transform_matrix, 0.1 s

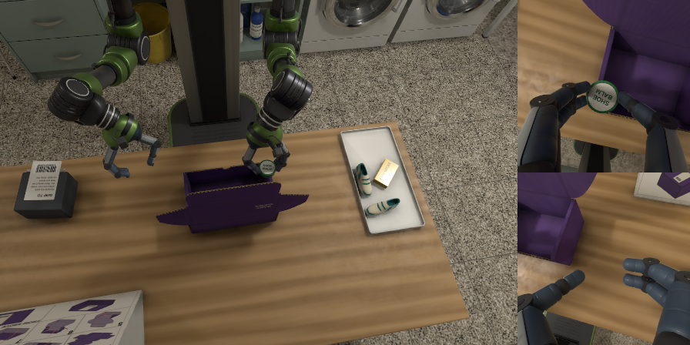R 532 -228 134, 57 17 -81, 31 -95 2, 48, tips 0 -33 129, 12 32 130, -12 32 131. L 563 103 126, 33 6 -94, 16 -99 -1, 38, tips 0 28 145, 12 -27 147, -12 -29 147. Base. Camera 973 -38 1010, -41 12 -91, 16 98 6
right matrix: 0.763 0.311 0.567 0.532 0.263 -0.950 0.167 -0.228 0.591 0.022 -0.806 0.134; gripper: 0.048; thumb: 0.000 -0.033 0.129; index: 0.012 0.032 0.130; middle: -0.012 0.032 0.131
left matrix: 0.929 0.158 0.334 0.563 0.144 -0.987 0.065 0.103 0.340 -0.012 -0.940 0.126; gripper: 0.038; thumb: 0.000 0.028 0.145; index: 0.012 -0.027 0.147; middle: -0.012 -0.029 0.147
base: 0.000 0.000 0.000

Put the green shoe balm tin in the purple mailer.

right thumb: 0.000 -0.032 0.129; middle: -0.012 0.032 0.130
left matrix: 0.936 0.089 0.340 0.575 0.083 -0.996 0.031 0.033 0.341 0.000 -0.940 0.126; gripper: 0.024; thumb: 0.000 0.012 0.140; index: 0.012 -0.014 0.143; middle: -0.012 -0.015 0.143
